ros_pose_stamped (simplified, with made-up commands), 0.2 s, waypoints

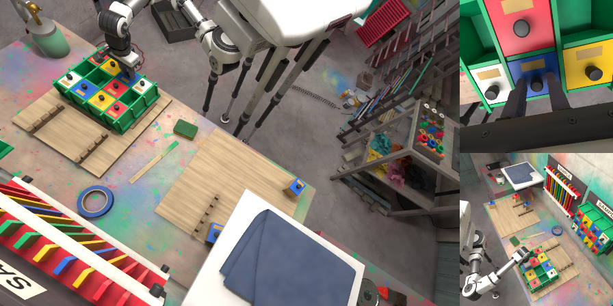R 584 -168 1004, 0 -1 -100, 39 -92 1, 30. Base. Camera 748 466 1753, -38 -16 -91, -78 59 22
pose: {position: {x: 0.5844, y: -0.1684, z: 1.0037}, orientation: {x: 0.980, y: 0.199, z: 0.001, w: 0.005}}
gripper: {position: 0.0305}
base: {forward: 0.0000, left: 0.0000, turn_left: 0.000}

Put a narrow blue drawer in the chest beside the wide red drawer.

pose: {position: {x: 0.5835, y: -0.1673, z: 1.0167}, orientation: {x: 0.980, y: 0.199, z: 0.001, w: 0.005}}
base: {forward: 0.0001, left: 0.0000, turn_left: 0.000}
